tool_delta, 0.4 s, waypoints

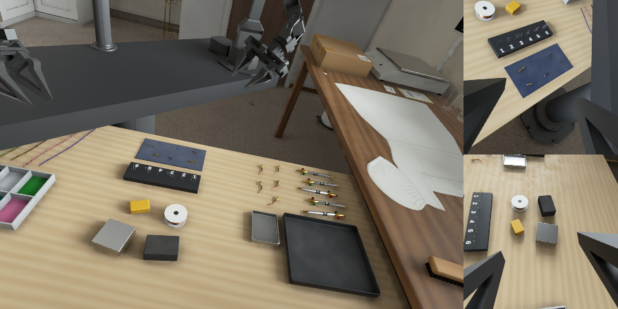R -286 287 415, 71 67 -22, 3 -33 -94, 60. L 93 301 702, -58 73 -35, -64 -14 76, 57. Camera 558, 13 63 77, 98 -21 0

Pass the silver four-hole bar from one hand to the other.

R501495505503499475462 L502509531493494508471
